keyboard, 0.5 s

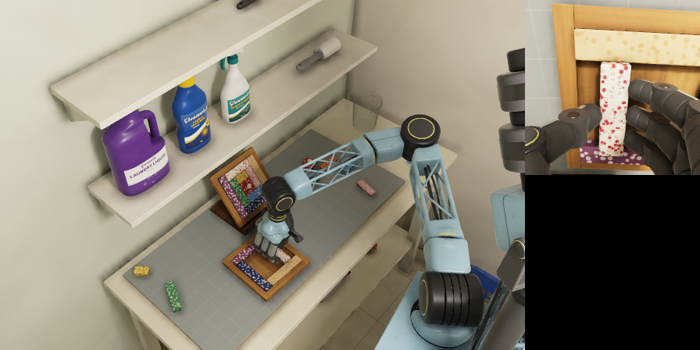R 10 1433 1073, -3 100 3, -71 0 -70, 23, tips 0 -23 175, 30 23 178, 0 24 178, -30 24 177. Base. Camera 1494, -2 71 70, 100 3 0

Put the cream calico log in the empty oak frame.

> a1 f13 w1 k1 l2 x15
